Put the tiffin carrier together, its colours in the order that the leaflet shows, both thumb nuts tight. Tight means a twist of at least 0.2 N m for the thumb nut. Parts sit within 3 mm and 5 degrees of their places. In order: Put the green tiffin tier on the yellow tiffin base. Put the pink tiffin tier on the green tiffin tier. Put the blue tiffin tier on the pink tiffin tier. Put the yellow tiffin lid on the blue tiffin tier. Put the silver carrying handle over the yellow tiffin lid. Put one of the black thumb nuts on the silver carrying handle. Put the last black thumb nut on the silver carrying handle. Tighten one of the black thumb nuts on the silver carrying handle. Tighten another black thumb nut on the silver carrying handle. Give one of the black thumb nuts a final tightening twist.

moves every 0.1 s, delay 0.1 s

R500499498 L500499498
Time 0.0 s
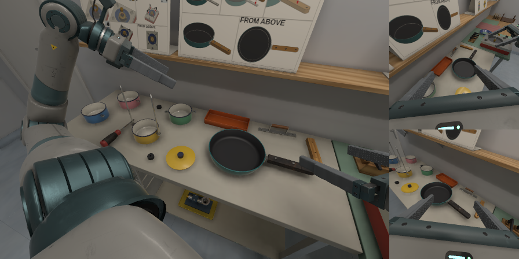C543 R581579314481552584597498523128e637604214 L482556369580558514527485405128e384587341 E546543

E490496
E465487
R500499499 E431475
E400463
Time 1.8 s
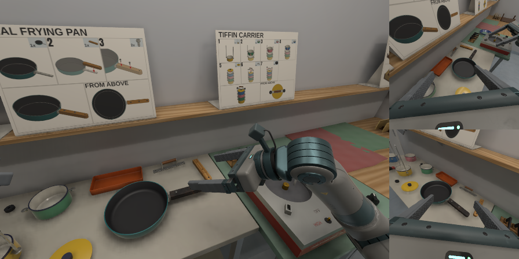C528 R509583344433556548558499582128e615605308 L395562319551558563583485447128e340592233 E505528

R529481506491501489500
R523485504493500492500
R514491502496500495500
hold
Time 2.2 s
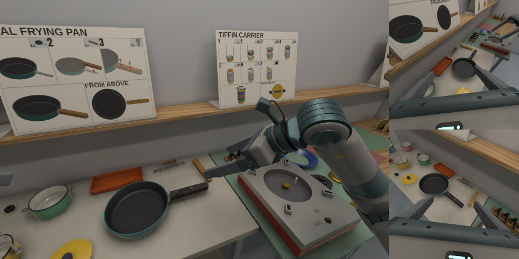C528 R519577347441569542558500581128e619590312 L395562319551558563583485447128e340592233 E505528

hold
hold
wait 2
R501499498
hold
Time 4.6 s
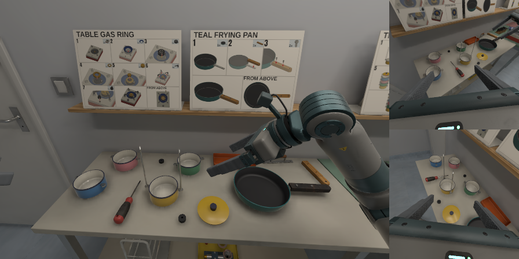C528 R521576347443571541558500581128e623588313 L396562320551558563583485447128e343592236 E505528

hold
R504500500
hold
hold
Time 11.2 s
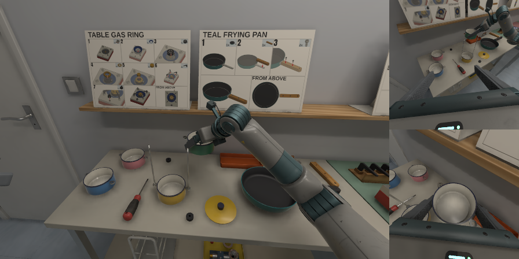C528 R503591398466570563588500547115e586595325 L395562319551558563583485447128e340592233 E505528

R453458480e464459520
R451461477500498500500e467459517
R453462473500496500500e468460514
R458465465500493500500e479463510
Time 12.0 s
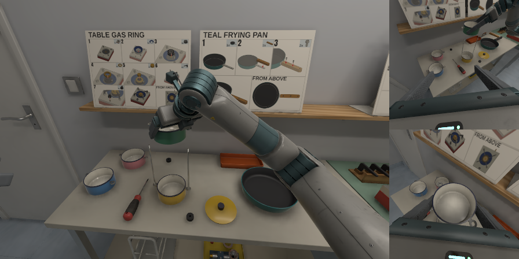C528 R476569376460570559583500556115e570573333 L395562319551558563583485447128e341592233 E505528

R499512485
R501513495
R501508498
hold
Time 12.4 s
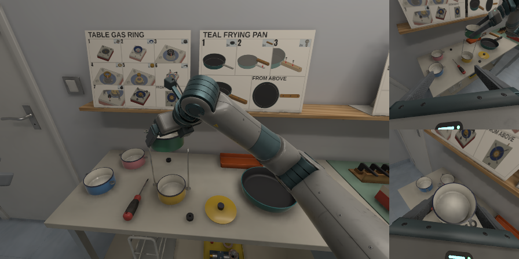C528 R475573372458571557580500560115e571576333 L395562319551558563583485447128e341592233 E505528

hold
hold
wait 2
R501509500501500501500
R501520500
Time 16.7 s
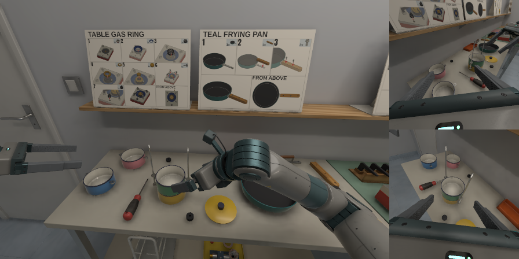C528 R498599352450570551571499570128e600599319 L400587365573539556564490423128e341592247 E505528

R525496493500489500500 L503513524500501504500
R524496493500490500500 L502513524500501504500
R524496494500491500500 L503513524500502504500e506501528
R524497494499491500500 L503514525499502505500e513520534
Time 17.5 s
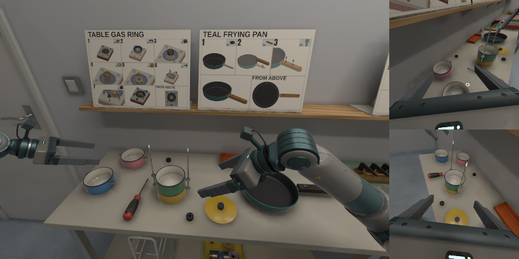C528 R515597348440570538553500585128e623597306 L402598385572548550560495420128e344590268 E505528

R514498495500495500500 L507533548496503511500
R507499497 L506536549496503511500
L508536546496502511500
L511534539497501509500
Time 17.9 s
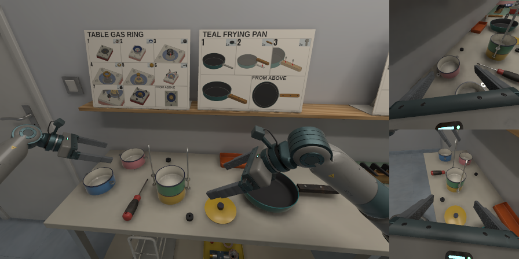C528 R519596346438570534548500588128e628596302 L404612403567560544556498417128e358596292 E505528

L514528529
L514521518500499504500
L509511508500499502500
L505504502
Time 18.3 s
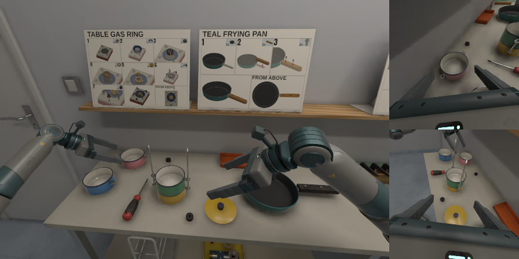C528 R519596346438570534548500588128e628596302 L409621412564564543556500417128e365598300 E505528

hold
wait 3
L500498498
L500497498
hold
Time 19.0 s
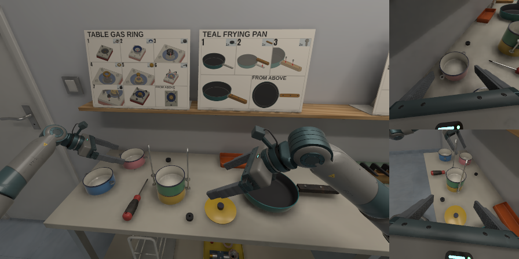C528 R519596346438570534548500588128e628596302 L409621412563564543556500417128e365598300 E505528

hold
hold
L509506503500499500500
L517515508501498500500
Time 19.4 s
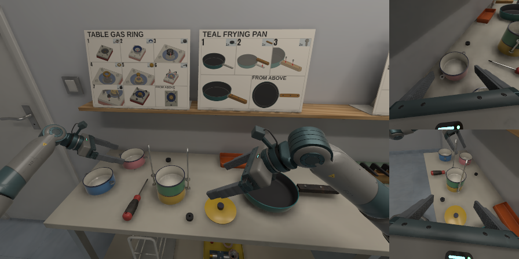C528 R519596346438570534548500588128e628596302 L409621412563564543556500417128e365598300 E505528

L524522512500498500500
L525523513500497500500
L524521513
L522519513
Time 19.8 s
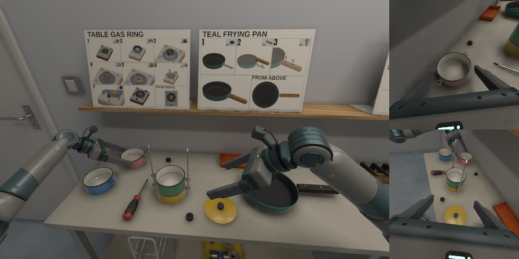C528 R519596346438570534548500588128e628596302 L417629416562564544558500419128e369602302 E505528

L518516511
L514512509
L508507504
L504502501
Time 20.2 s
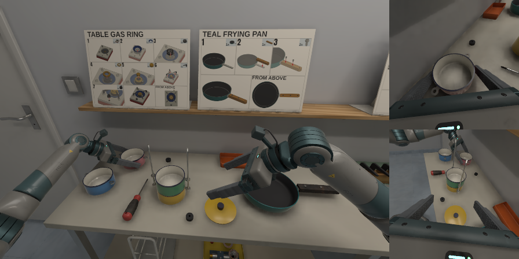C528 R519596346438570534548500588128e628596302 L422635420562564545559500419128e374605306 E505528

hold
hold
hold
L500499499501500500460
L500498499501500500460
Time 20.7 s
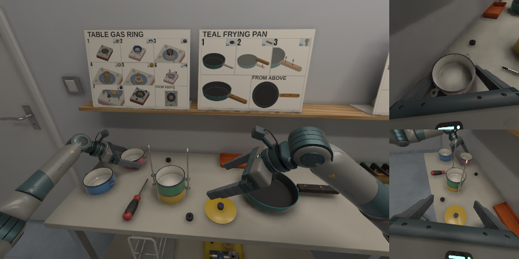C528 R519596346438570534548500588128e628596302 L423635421562564545559500419127e375605306 E505528

L500498499500500500460
L501499499500500500490
L501491498500500500490
L502476497500500500490
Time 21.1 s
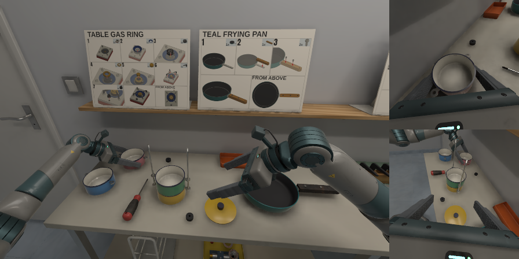C528 R519596346438570534548500588128e628596302 L423635421562564545559500419115e375605306 E505528

L503460491501501500500
L505449481
L507445471500502500500
L509444465500503500500
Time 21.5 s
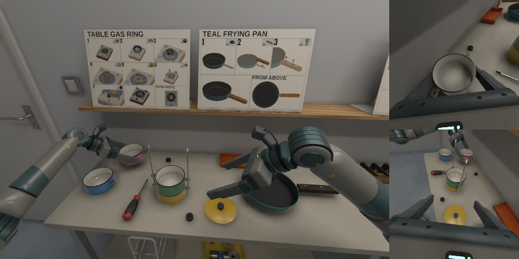C528 R519596346438570534548500588128e628596302 L424625418562564545559500419115e371601305 E505528

L512446463500504500500e485486492
L514447462500504500500
L516447462500504500500
L517446463500504499500
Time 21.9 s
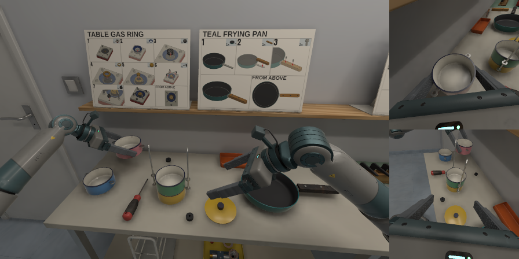C528 R519596346438570534548500588128e628596302 L427606406563564543556501417115e365596301 E505528

L519446465500504499500
L523447466499504499500
L528447469499504500500
L534449472500504500500
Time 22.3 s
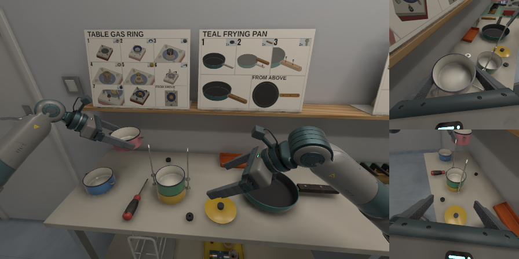C528 R519596346438570534548500588128e628596302 L434587394565564541553501415115e361589300 E505528

L541454476500504500500
L547460478
L553468479
L556476477500498499500
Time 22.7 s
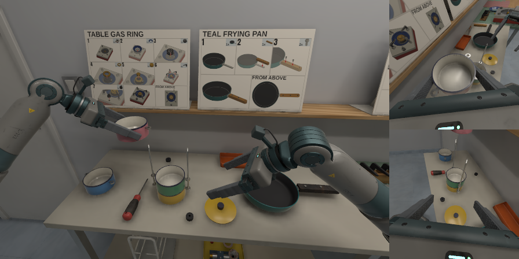C528 R519596346438570534548500588128e628596302 L447571385566565538549500413115e365582307 E505528

L557486474500495499500
L556493472500493499500
L551500474501492500500
L543508478500493500500
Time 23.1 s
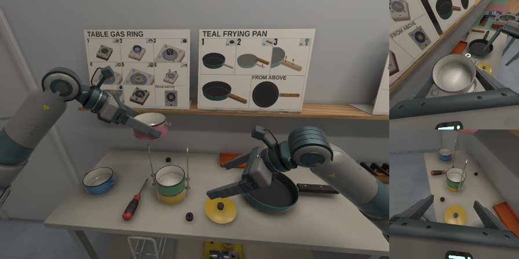C528 R519596346438570534548500588128e628596302 L467565377564565541554500416115e372579315 E505528

L530514484500495499500
L516518490
L506515495
L501510498500500500500
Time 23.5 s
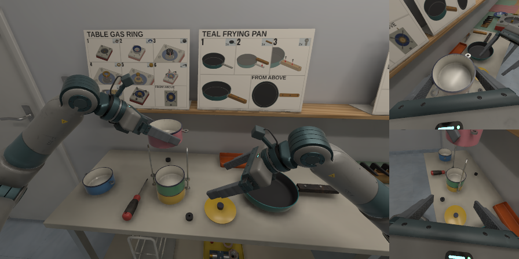C528 R519596346438570534548500588128e628596302 L479570371561564546560500420115e376581319 E505528

L500504499
L500501499
hold
R500499499
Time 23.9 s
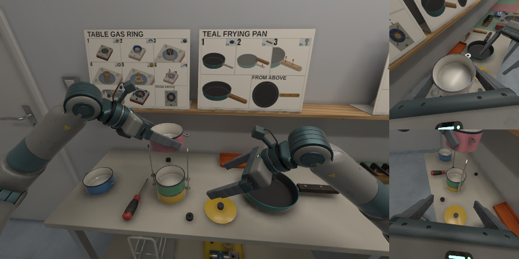C528 R519596346438570534548500588128e628596302 L479573371561564546560500420115e376583318 E505528

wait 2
L500509499
L499520499500499500500
L499528500
L499527500
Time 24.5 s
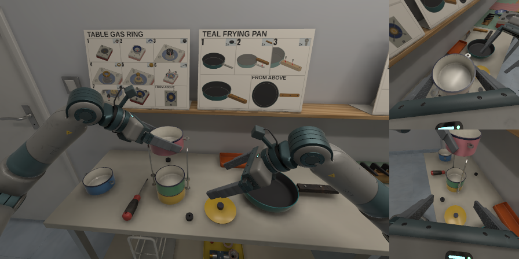C528 R519596346438570534548500588128e628596302 L479577371561564546560500420115e376585317 E505528

L500522499
L500517499
L500514499
L500515499
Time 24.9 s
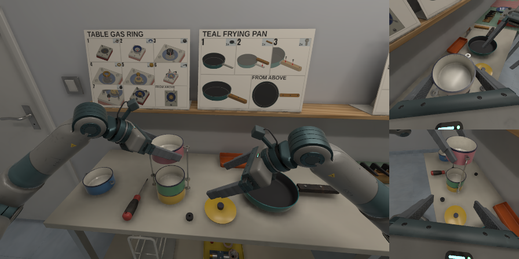C528 R519596346438570534548500588128e628596302 L479585371561564546560500420115e374590314 E505528

L500522499
L500531499
L500539499
L500542498
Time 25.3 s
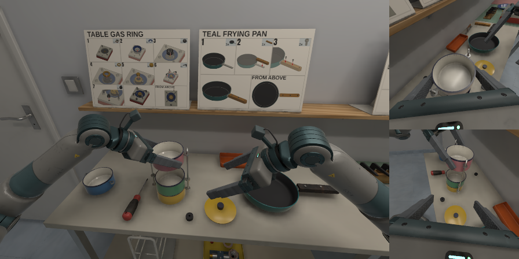C528 R519596346438570534548500588128e628596302 L479594372561564546561500420115e373595311 E505528

L500538498
L500530498
L500521499
L500515499
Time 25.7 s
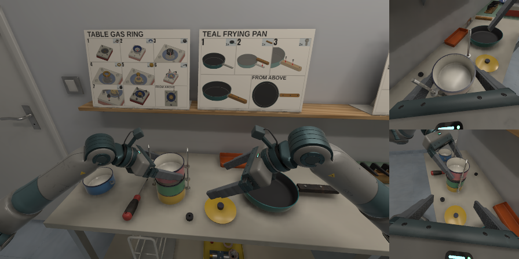C528 R519596346438570534548500588128e628596302 L479608372561564546560500420115e371604304 E505528

L500509499
hold
hold
hold
L500501499500500500515
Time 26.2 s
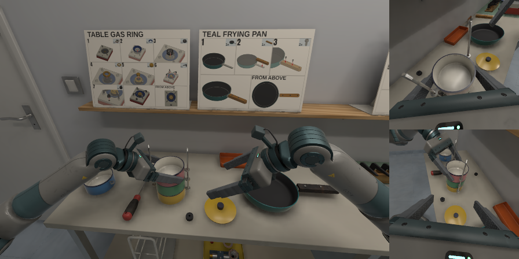C528 R519596347438570534548500588128e628596302 L479610372561564546560500420115e371605303 E505528

hold
hold
hold
L496493495
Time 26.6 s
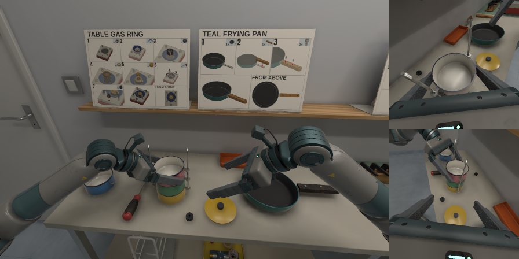C528 R519596347438570534548500588128e628596302 L479611372561564546560500420128e371605303 E505528

L487484489
L477474482
L471467476
L467465473
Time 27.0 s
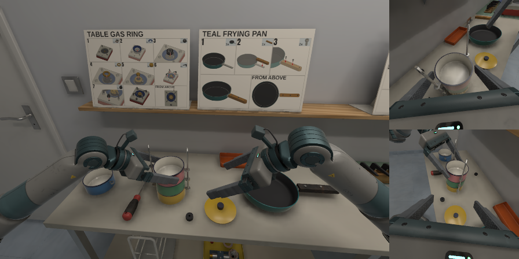C528 R519596346438570534548500588128e628596302 L473605368561564546561500420128e367602301 E505528

L465465473
L459474479499502502500
L451490487497506504500
L443506498496509507500
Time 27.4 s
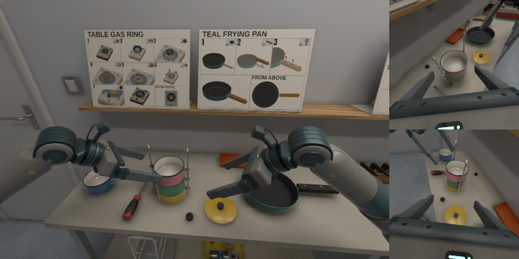C528 R519596347438570534548500588128e628596302 L458595359561566545559500419128e353589289 E505528

L439516506495511508500
L437519511495510508500
L437518514495509508500
L436517514497507506500
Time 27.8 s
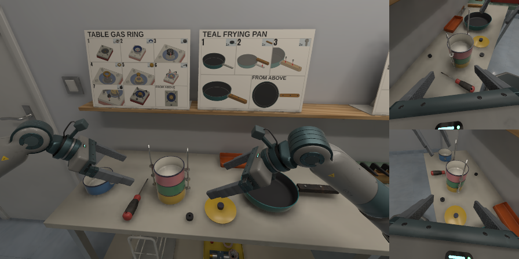C528 R519596347438570534548500588128e628596302 L438600362560573534549500413128e347584280 E505528

L436516514498505504500
L436516513
L436516511500501500500
L436516510501500499500
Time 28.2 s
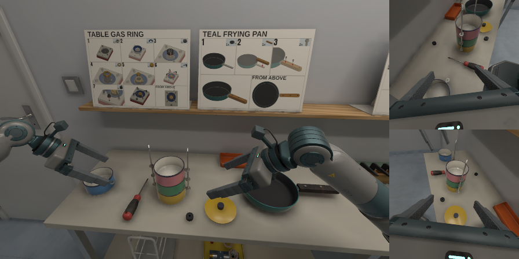C528 R519596347438570534548500588128e628596302 L413607367559576528544499410128e343579272 E505528

L436515510502499498500
L438517510503498497500
L443519511503498496500
L458521511502498497500
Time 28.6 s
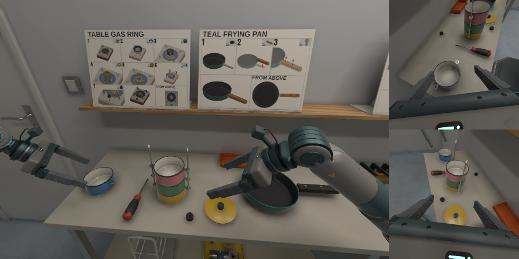C528 R519596347438570534548500588128e628596302 L390613371562572531545500410128e341577266 E505528

L481522511
L499518509501499500500
L506511505
hold
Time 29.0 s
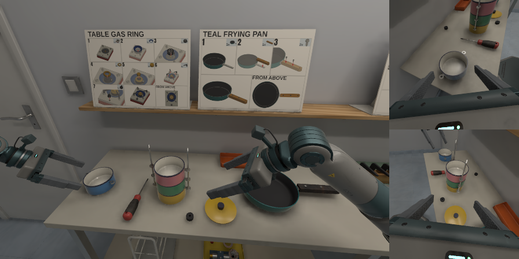C528 R520596347438570534548500588128e628596302 L386620374563570532545500411128e342581268 E505528

hold
hold
hold
L508507503
L516515507500501500500
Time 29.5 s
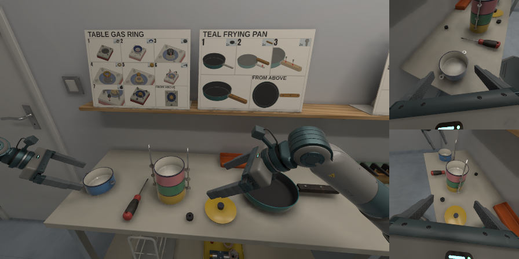C528 R520596347438570534548500588128e628596302 L386620375563571533546500411128e342581268 E505528

L522523510
L524524511500502500500
L523523510500501500500
L521521509
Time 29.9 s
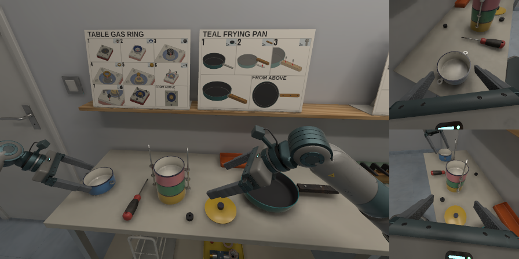C528 R520596347438570534548500588128e628596302 L392627378563571532545500410128e345587272 E505528

L518517507
L514513505
L509507502
L504503500
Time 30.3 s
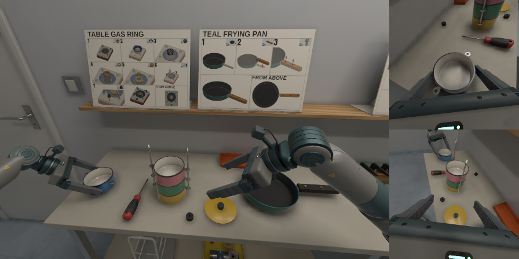C528 R519596347438570534548500588128e628596302 L399634381564571531544500410128e348592275 E505528

hold
hold
hold
L501499499500500500460
L501499499500500500460
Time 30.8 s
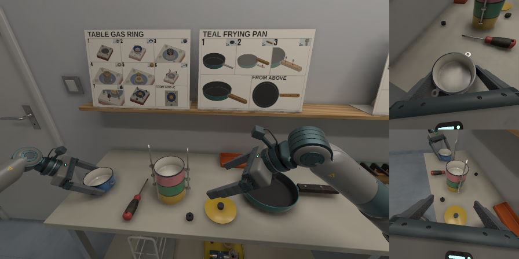C528 R519596347438570534548500588128e628596302 L399636382563571531544500410127e348593276 E505528

L501499499500500500460
L501498499500500500490
L501496499500500500490
L502483499500500500490
L505468499
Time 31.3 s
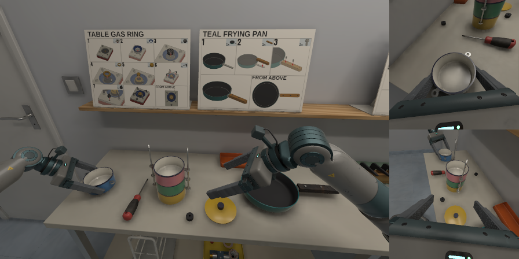C528 R519596347438570534548500588128e628596302 L400634381564571531544500410115e348593276 E505528

L513453497500499500500
L523446495500498500500
L531443494501496500500
L535444493501496500500
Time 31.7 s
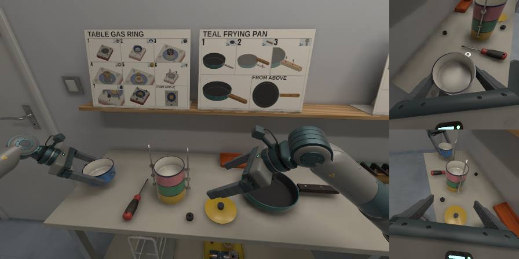C528 R520596347438570534548500588128e628596302 L406617381562571533547500411115e347587277 E505528

L537445493500496499500
L538446493500497499500
L539446493500497499500
L540446493500497500500
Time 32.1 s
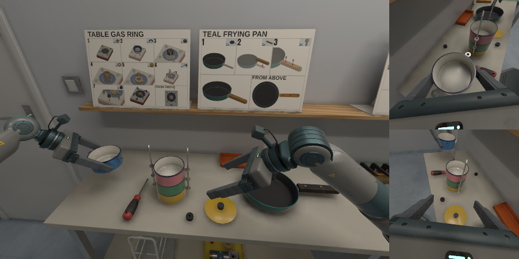C528 R519596347438570534548500588128e628596302 L419599379561571536551500414115e348582282 E505528

L541447493500497500500
L541448494500497500500
L543449494
L544450495501499499500
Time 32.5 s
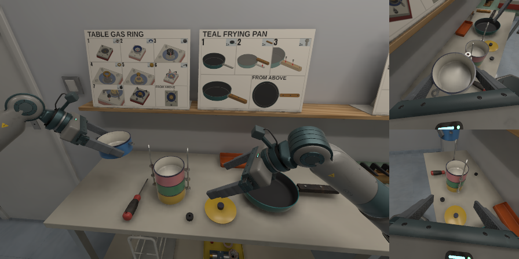C528 R519596347438570534548500588128e628596302 L431583377559571538554500416115e351580290 E505528

L548454495501499499500
L552460494
L558469493500498500500
L561479491500498500500
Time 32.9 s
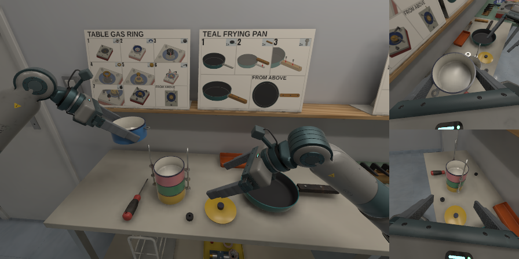C528 R519596347438570534548500588128e628596302 L451566375559571539555500417115e363574307 E505528

L563490490500497500500
L561500489501497499500
L553509490
L542515491500498499500
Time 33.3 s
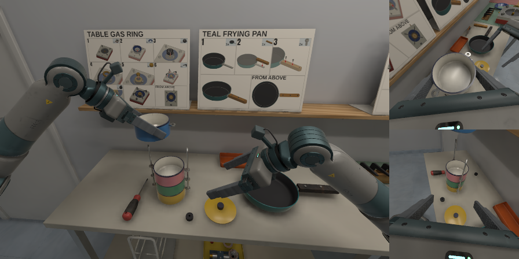C528 R519596346438570534548500588128e628596302 L470565373557571541558500419115e372572317 E505528

L525518494
L512519496
L503514498
hold
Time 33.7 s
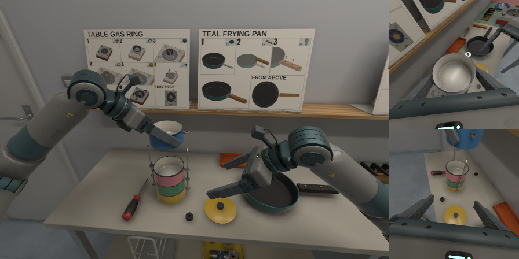C528 R519596346438570534548500588128e628596302 L479572371557571542560500420115e377575321 E505528

L499502499
hold
hold
hold
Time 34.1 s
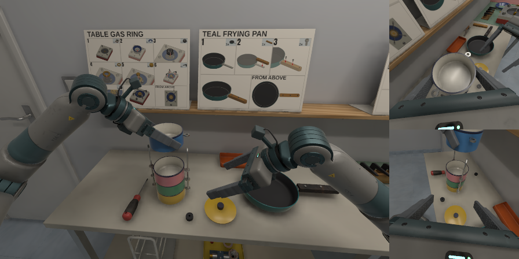C528 R519596346438570534548500588128e628596302 L478573371557571542560499420115e377577320 E505528

L500510498
L500521498501499500500
L500529499
L500528499
L500523499
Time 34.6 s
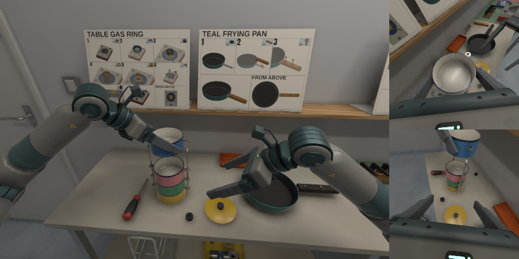C528 R519596346438570534548500588128e628596302 L478580371557570543560500420115e375582318 E505528

L500518498
L500517499
L500519499
L500524499
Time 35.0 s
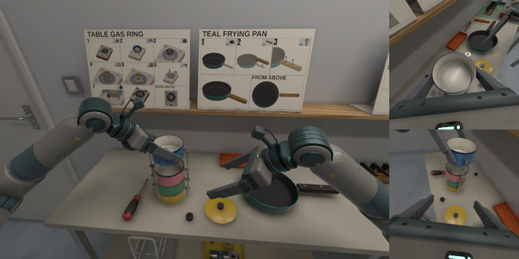C528 R519596346438570534548500588128e628596302 L478588371557570543560500420115e374587315 E505528

L500526499
L500523498
L500518498
L500510498
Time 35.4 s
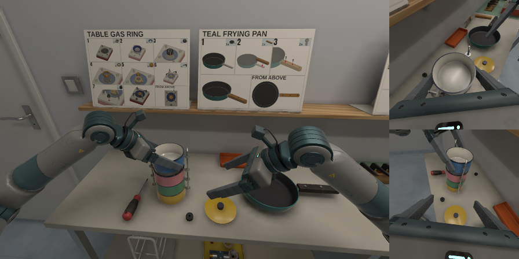C528 R519596346438570534548500588128e628596302 L478596371557570543560500420115e373591313 E505528

hold
hold
R500499499500500500460 L500500499500500500514
R500499499500500500460
